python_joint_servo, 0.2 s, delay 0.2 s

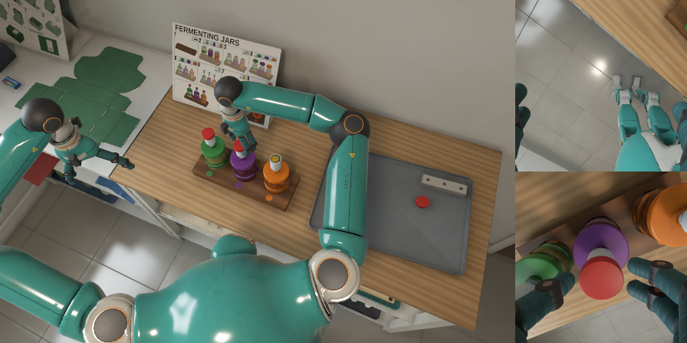R joints 105 48 -72 89 -76 96 33, 475 -92 218, 0 0 -100, -85 -52 0, 47, tips 0 -33 145, 12 31 146, -12 31 146. L joints 112 80 -69 102 -63 108 -38, 397 272 341, 0 0 -100, 0 -100 0, 126, tips 0 75 145, 12 -74 147, -12 -74 147. Torso joints 482. Base. Camera -80 -97 1088, 46 -3 -89, -19 -98 -7
right.servo_j([1.826, 0.840, -1.263, 1.561, -1.332, 1.672, 0.578])
right.gripper.move(0.047)
right.move_thumb(0.000, -0.033, 0.145)
right.move_index(0.012, 0.031, 0.146)
right.move_middle(-0.012, 0.031, 0.146)
left.servo_j([1.960, 1.399, -1.205, 1.776, -1.096, 1.889, -0.663])
left.gripper.move(0.126)
left.move_thumb(0.000, 0.075, 0.145)
left.move_index(0.012, -0.074, 0.147)
left.move_middle(-0.012, -0.074, 0.147)
torso.move(0.482)
base.move(0.000, 0.000, 0.000)

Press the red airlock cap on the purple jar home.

right.servo_j([1.840, 0.877, -1.246, 1.607, -1.306, 1.692, 0.598])
right.gripper.move(0.048)
right.move_index(0.012, 0.032, 0.146)
left.servo_j([1.961, 1.398, -1.205, 1.777, -1.096, 1.889, -0.662])
